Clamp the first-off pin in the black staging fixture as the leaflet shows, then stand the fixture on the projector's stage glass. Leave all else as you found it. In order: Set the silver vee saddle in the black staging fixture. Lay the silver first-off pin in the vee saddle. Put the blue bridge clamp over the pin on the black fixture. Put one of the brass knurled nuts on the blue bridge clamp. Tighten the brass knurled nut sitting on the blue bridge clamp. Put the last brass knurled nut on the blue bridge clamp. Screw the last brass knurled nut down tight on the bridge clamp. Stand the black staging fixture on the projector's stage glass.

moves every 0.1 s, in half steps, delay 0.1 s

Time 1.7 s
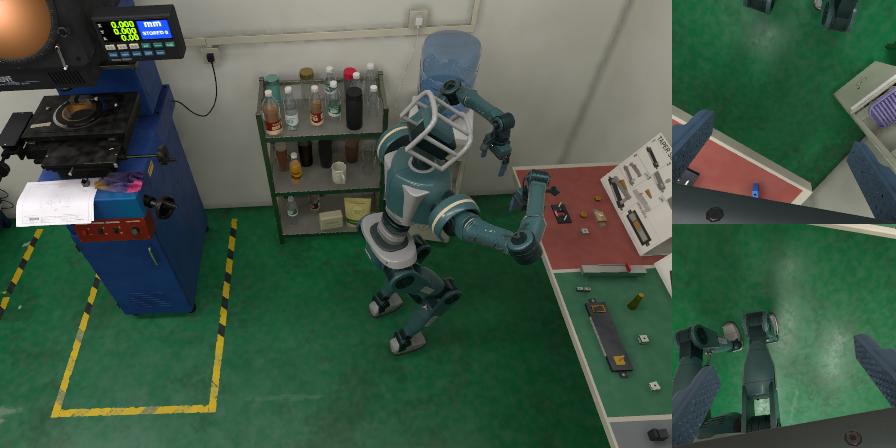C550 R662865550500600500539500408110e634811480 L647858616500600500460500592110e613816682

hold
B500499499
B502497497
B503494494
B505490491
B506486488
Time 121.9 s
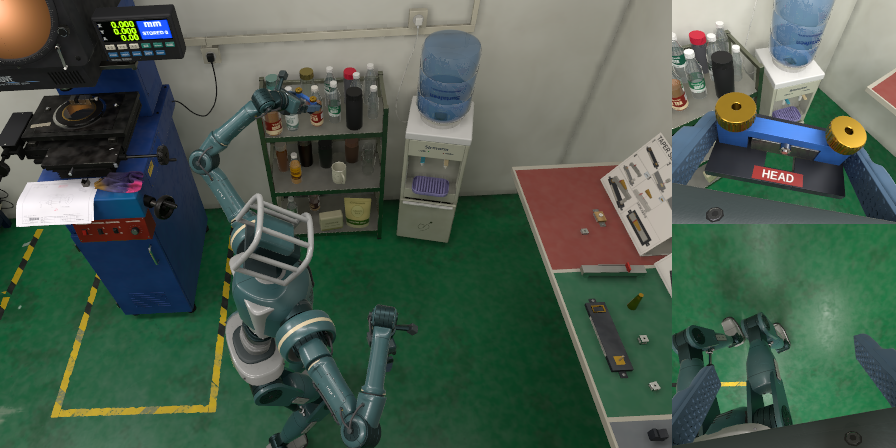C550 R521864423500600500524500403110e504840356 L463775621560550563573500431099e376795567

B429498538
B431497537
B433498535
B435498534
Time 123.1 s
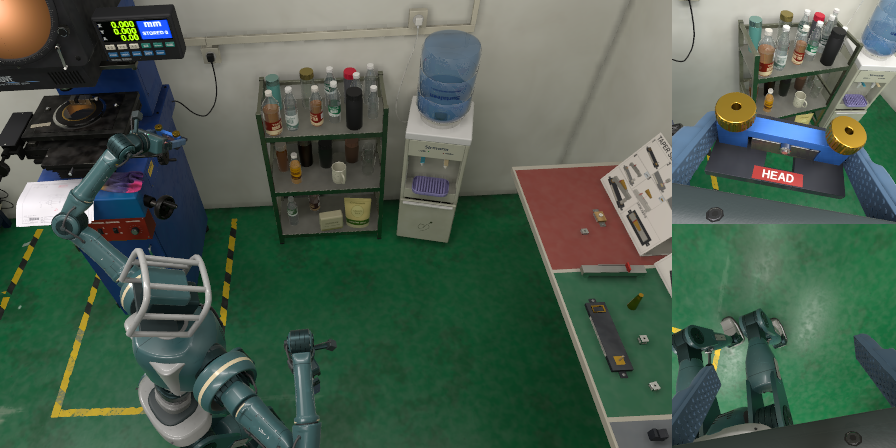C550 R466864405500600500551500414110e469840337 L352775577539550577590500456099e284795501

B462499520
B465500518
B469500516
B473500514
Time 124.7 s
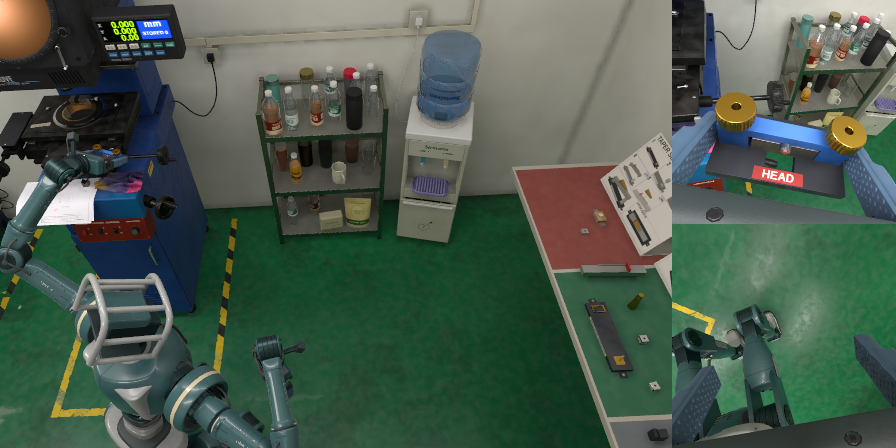C550 R446864405500600500563500422110e459840337 L310775559527550582595500468099e253795475

B529530526
B532533528
B533536530
B535538532
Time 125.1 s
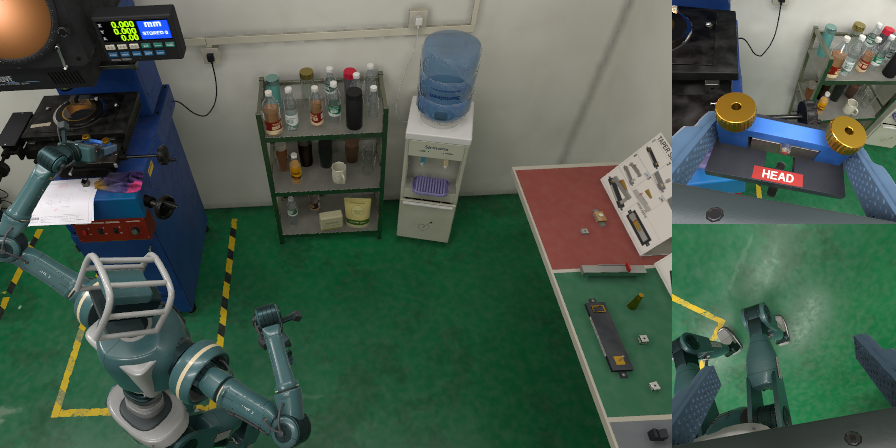C550 R444864430500600500568500427110e461840363 L297775574521550584597500476099e246795485

B536539533
B536539533
B536538533
B535537532
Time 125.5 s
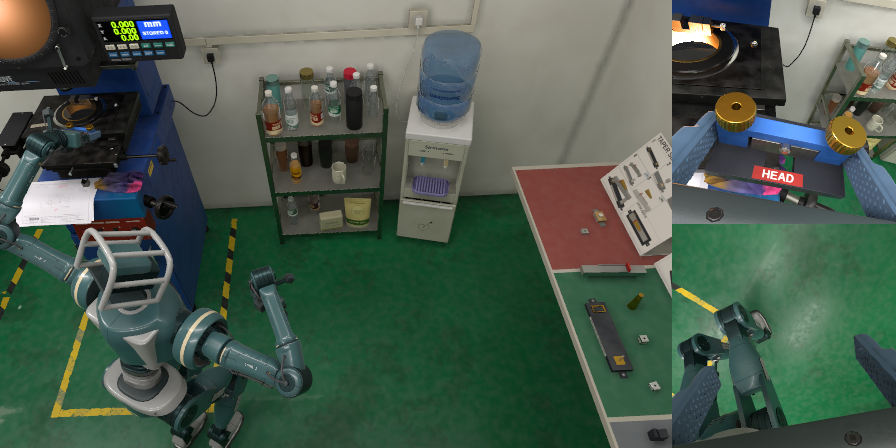C550 R437864461500600500575500434110e461840397 L277775591513550585599500485099e235795497

B533535530
B531533527
B528529525
B524526522
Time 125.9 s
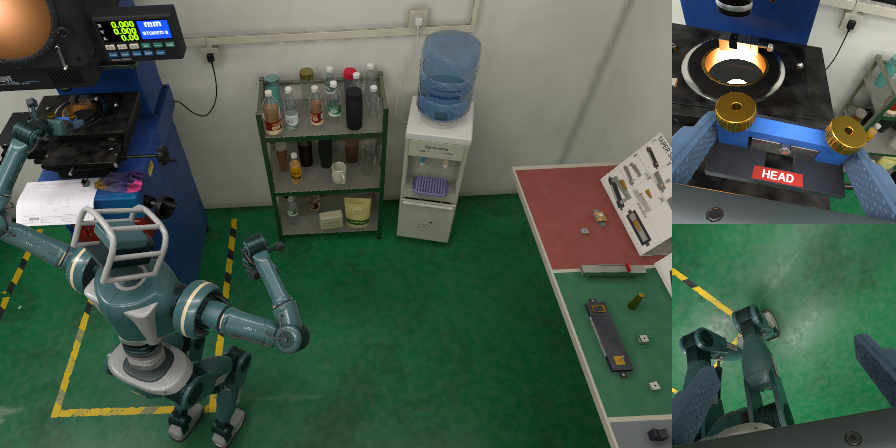C550 R428864490500600500581500441110e458840428 L257775605505550586600500494099e224795508

B520522519
B516517514
B512511510
B507506506
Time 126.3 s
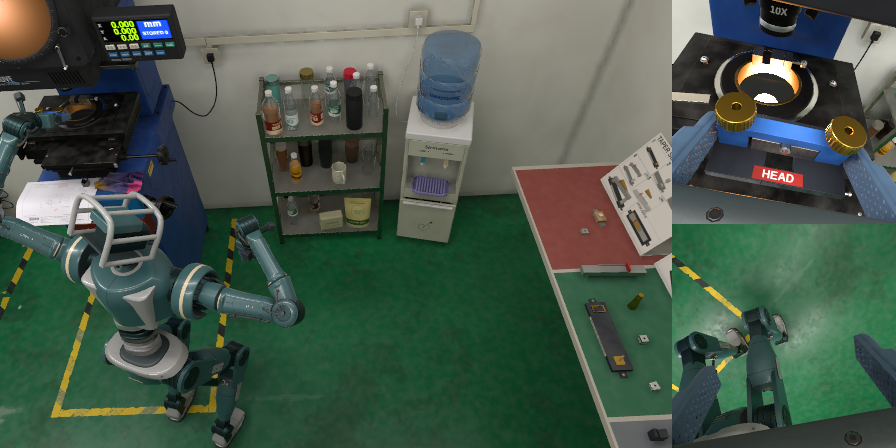C550 R421864508500600500584500446110e455840448 L244776612500550586600500500099e217795514

hold
hold
hold
hold
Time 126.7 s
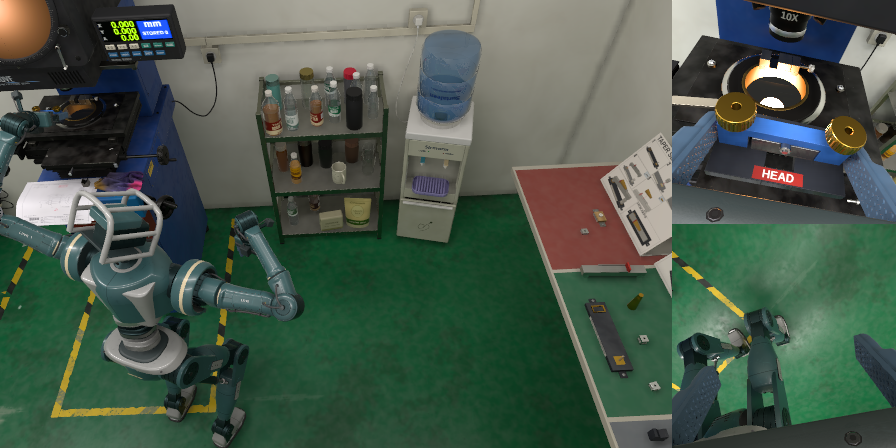C550 R420864511500600500585500447110e454840451 L242775613499550586600500501099e216795515

hold
hold
hold
L497516510
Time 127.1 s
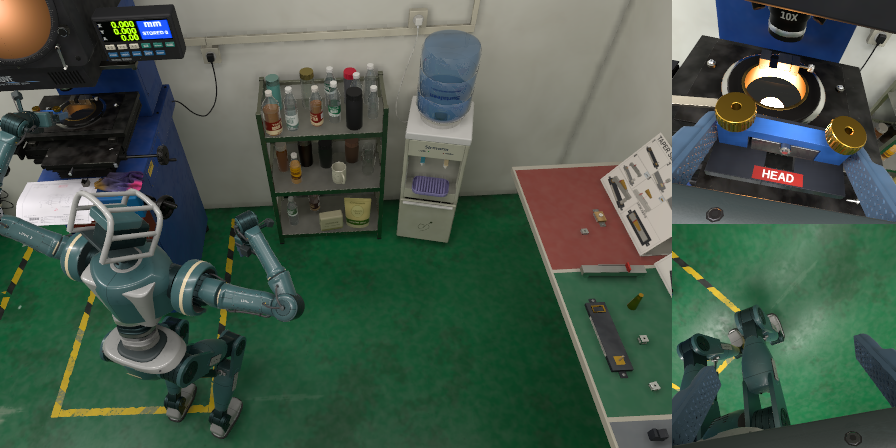C550 R420864511500600500585500447110e454840451 L242775613499550586600500501099e216795515

L495538523
L491558536
L488568540
L488570544
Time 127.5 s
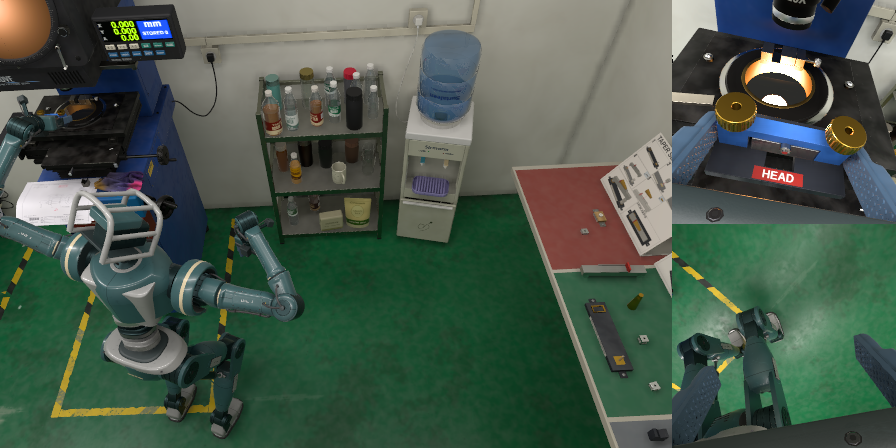C550 R420864511500600500585500447110e454840451 L240785619499550587600500501099e213798516

L491566550
L495552559
L496534569
L499516575
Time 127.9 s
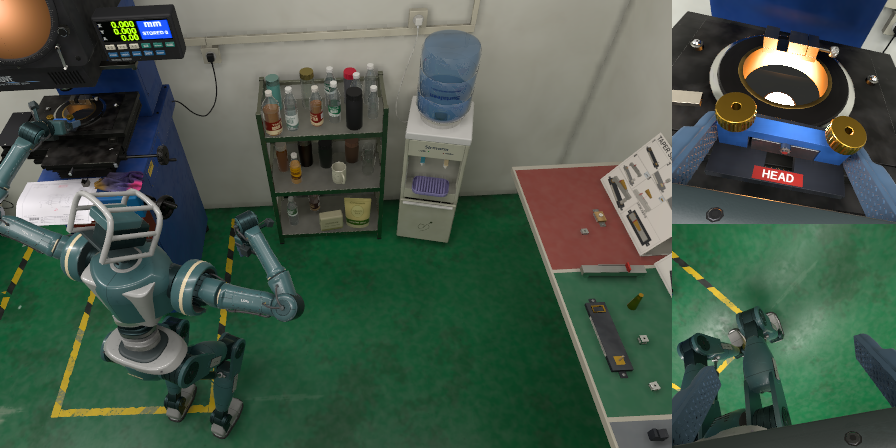C550 R420864511500600500585500447110e454840451 L239798631499550586600500501099e210803522

L501506579
L503500578502502500500
L503498576
L503498562
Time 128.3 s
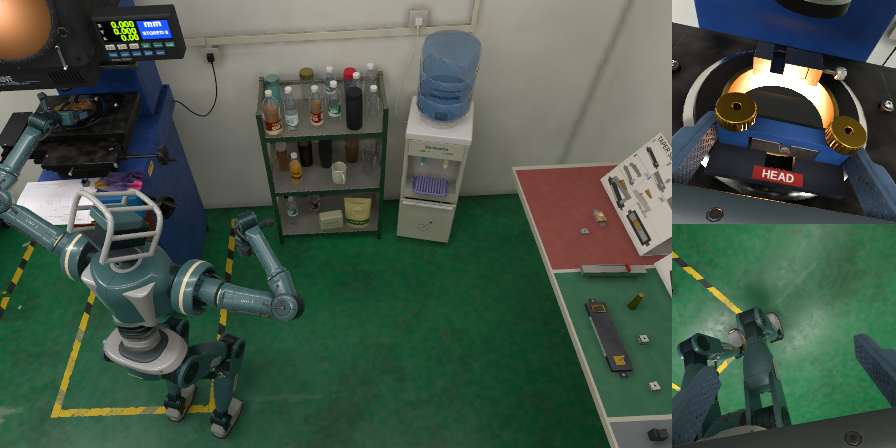C550 R420864511500600500585500447110e454840451 L238801648500551586600500501099e215800533

L503498546
L501498534
L503498532
L502500528
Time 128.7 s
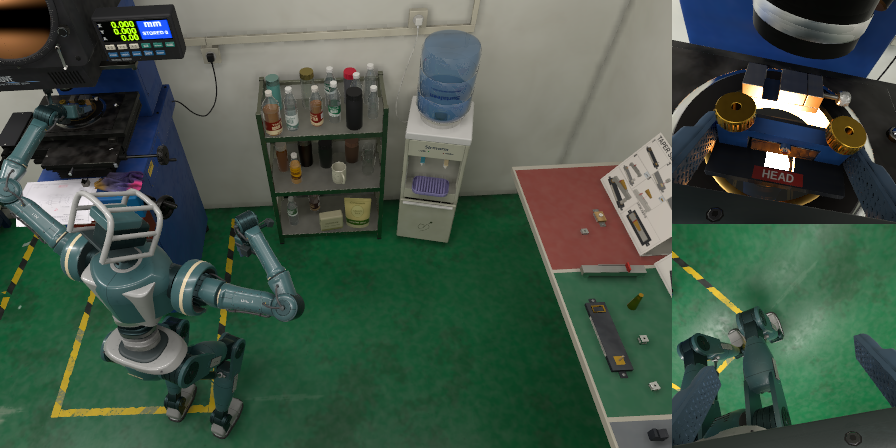C550 R420864511500600500585500447110e454840451 L238802659499550586600500501099e221798542

L501500522
L501498510
hold
hold
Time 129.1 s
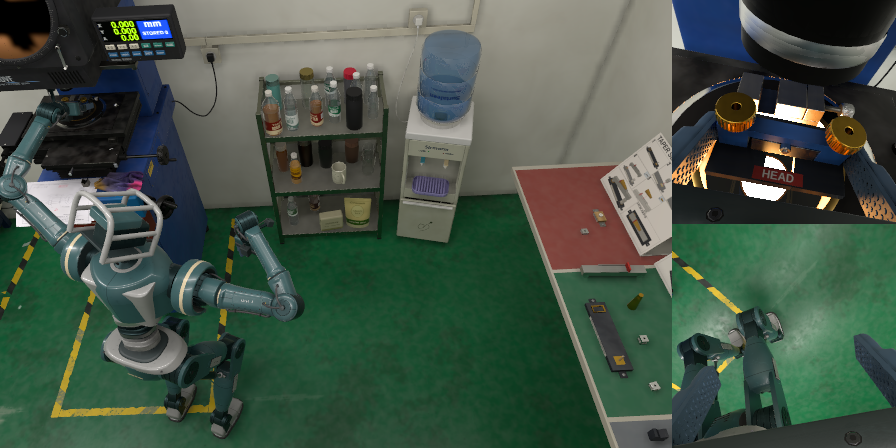C550 R420864511500600500585500447110e454840451 L238802663499550587600500501099e223798546

hold
hold
hold
hold
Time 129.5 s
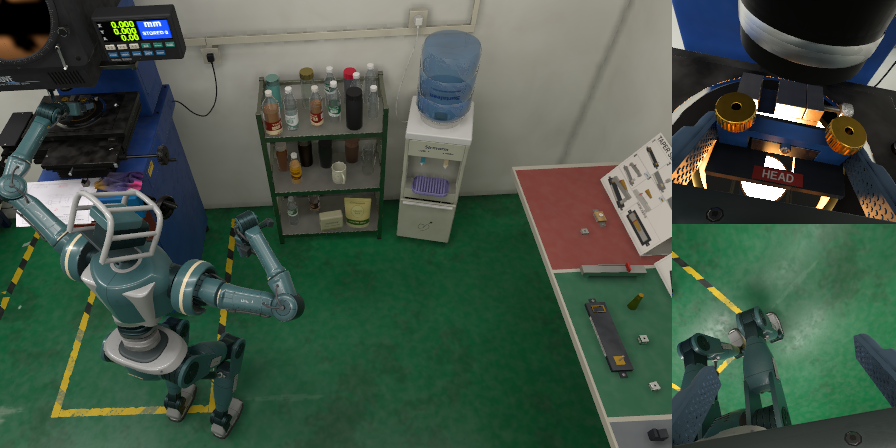C550 R420864511500600500585500447110e454840451 L238802663499550587600500501099e223798546

L502494498
hold
hold
hold
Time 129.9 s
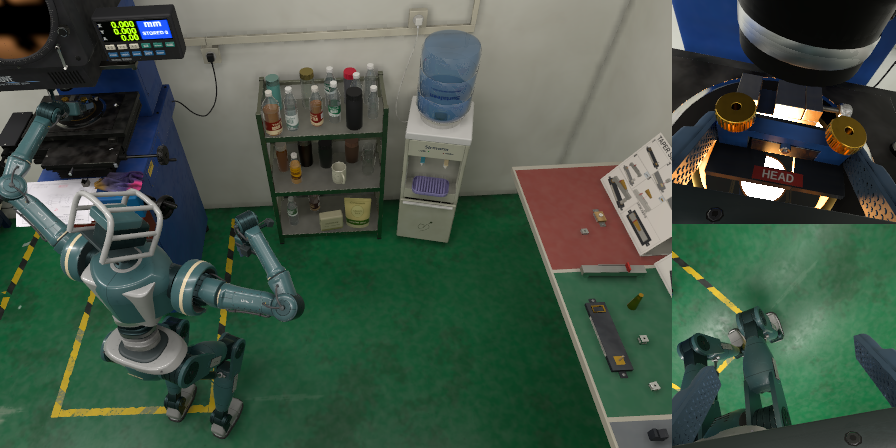C550 R420864511500600500585500447110e454840451 L238802662499550587600500501099e223798545

L500498498
hold
L500500498
L500504498
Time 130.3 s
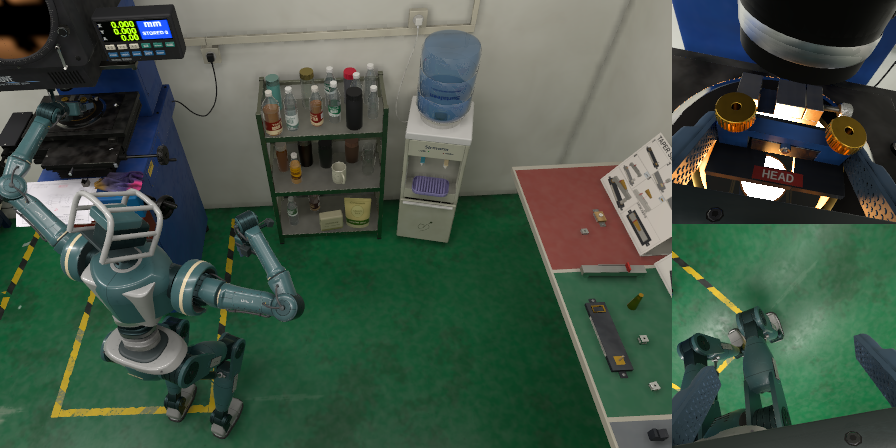C550 R420864511500600500585500447110e454840451 L238802662499550587600500501099e223798545

L500506500
L500504500
L500504500
L500504498
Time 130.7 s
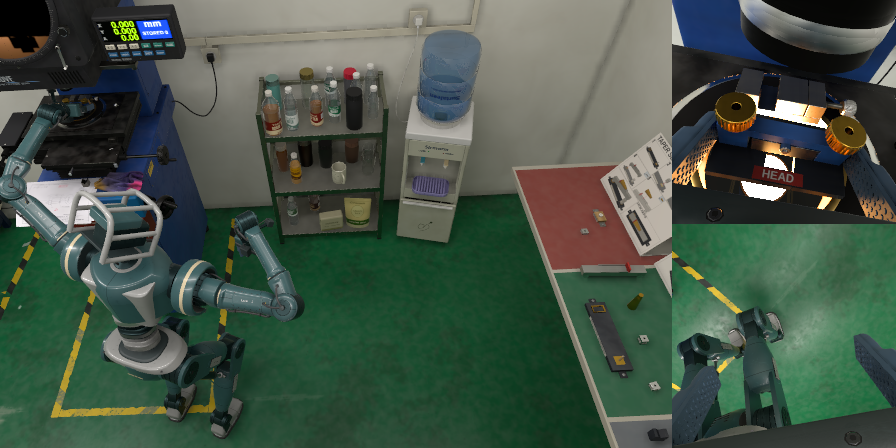C550 R420864511500600500585500447110e454840451 L238804663499550587600500501099e223798545

L500502498
hold
hold
hold
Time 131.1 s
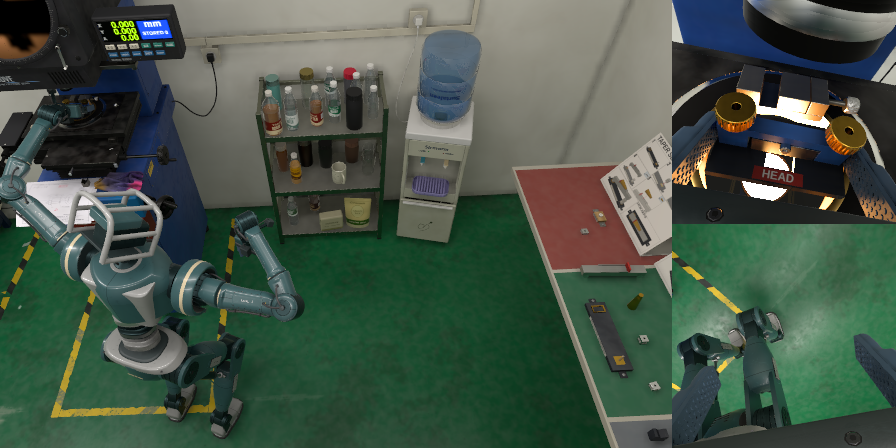C550 R420864511500600500585500447110e454840451 L238805663499550587600500501099e222799545

L500500498
L500502498
L500504498
hold
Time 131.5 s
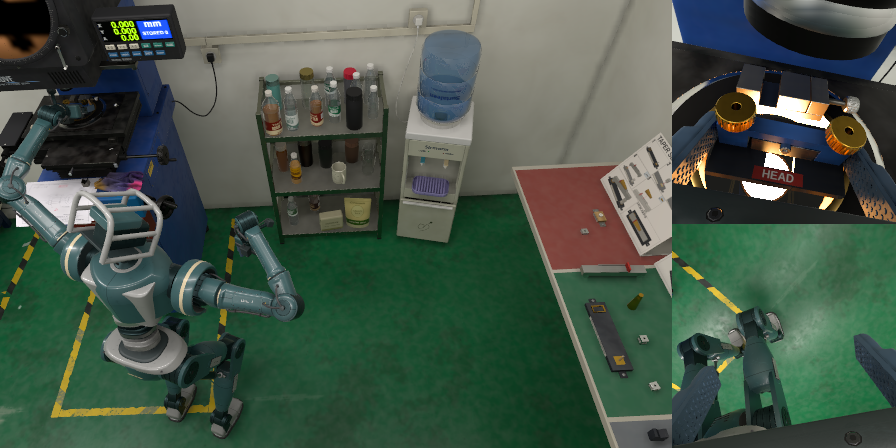C550 R420864511500600500585500447110e454840451 L238805663499550587600499501099e222799545

L500498500
hold
hold
hold
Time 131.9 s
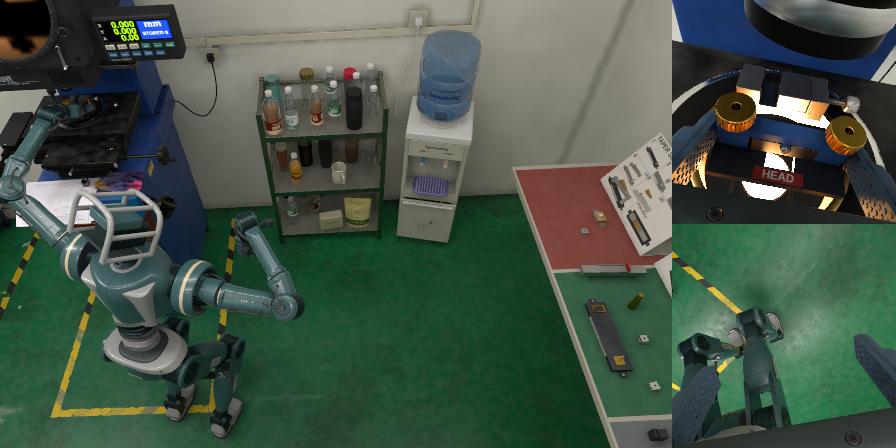C550 R420864511500600500585500447110e454840451 L238805663500550587600499501099e222799545

hold
hold
L500496500
L498494502
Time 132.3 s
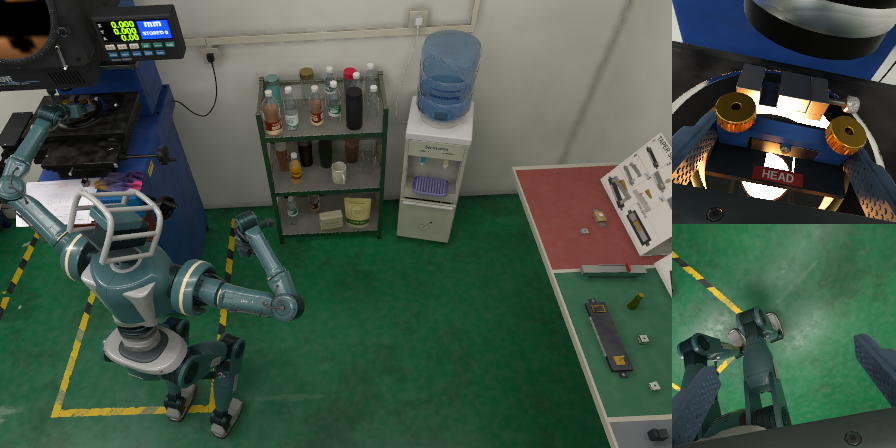C550 R420864511500600500585500447110e454840451 L238805663500550587600499501099e222799545

L497496507
L497496507
L498498502
hold
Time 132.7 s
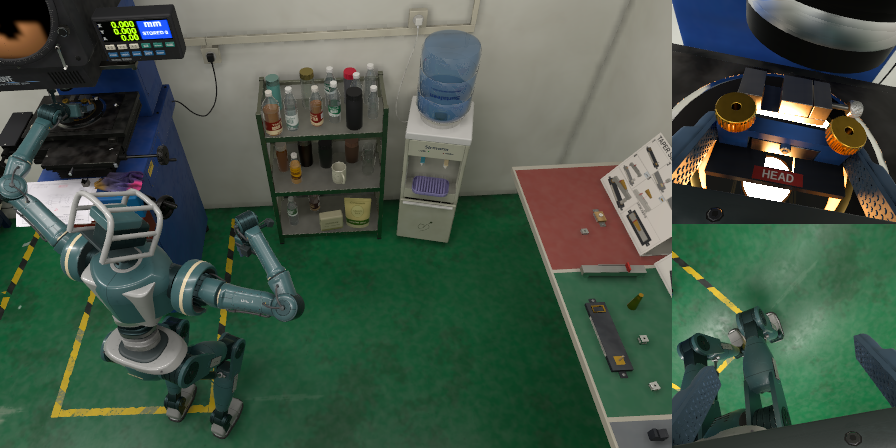C550 R420864511500600500585500447110e454840451 L237805664499550587600500501099e223799546

hold
L500502500498502500511
hold
L500502500
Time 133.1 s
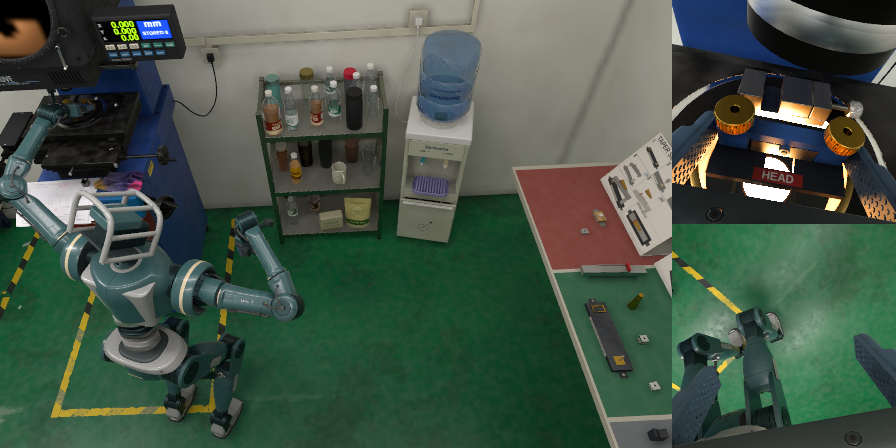C550 R420864511500600500585500447110e454840451 L237805664500550586600499500106e223799546

hold
L499500494
L499498482
L499496468
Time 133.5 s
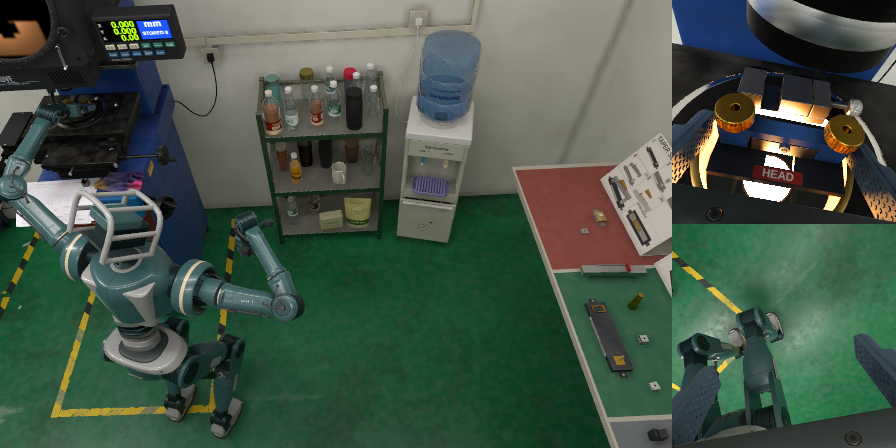C550 R420864511500600500585500447110e454840451 L237805663500550586600500500110e222799546

L498494458502498500500
L499490450504498501500
L500488441506500501500
L498486434510500501500
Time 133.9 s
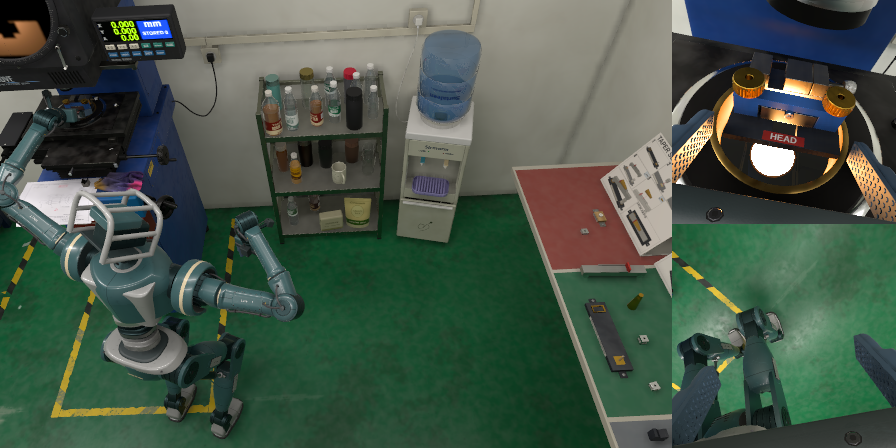C550 R420864511500600500585500447110e454840451 L238803654499548587600500501110e218799539

L498484428514500500500
L499482421516500500500
L499482421518500501500
L498484430516498502500
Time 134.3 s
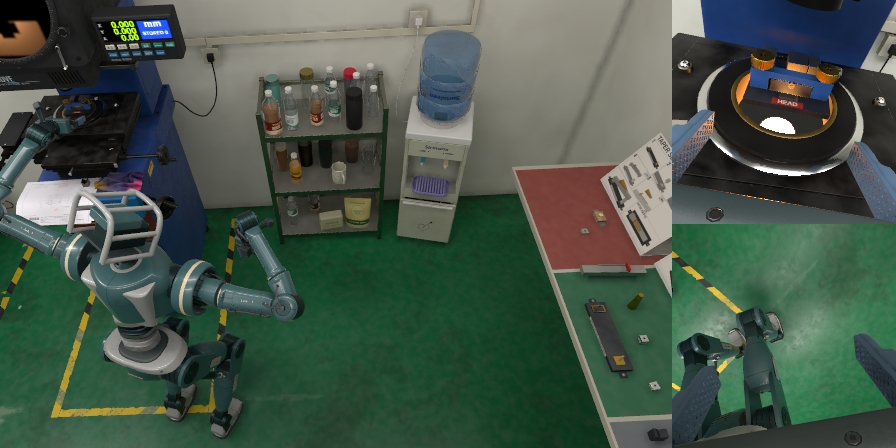C550 R420864511500600500585500447110e454840451 L237800638499538592600500501110e210805525

L500488441514498500500
L500492462508500501500e482528474
L500496484
L500500498500500500500
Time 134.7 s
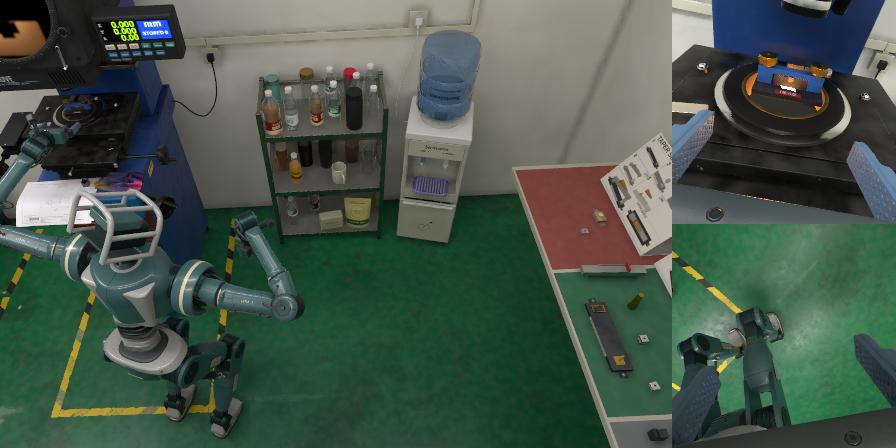C550 R420864511500600500585500447110e454840451 L238797627499530595600501501110e204812516

hold
hold
hold
hold
